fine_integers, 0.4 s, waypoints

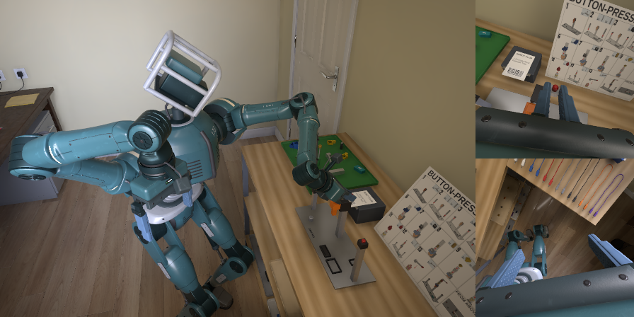R 328 -351 436, 0 0 -100, 0 -100 0, 110. L 575 172 229, 51 61 -61, 77 -64 0, 15. Base. Camera 748 -670 916, -49 67 -56, 82 57 -4
32806,-35087,43650,31399,-13,4,11000,57511,17221,22852,-22879,-10774,-11258,1472,0,0,0

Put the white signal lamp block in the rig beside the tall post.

32821,-35091,43652,31410,-12,0,11000,60907,12393,15813,-23558,-9914,-11609,0,0,1,1
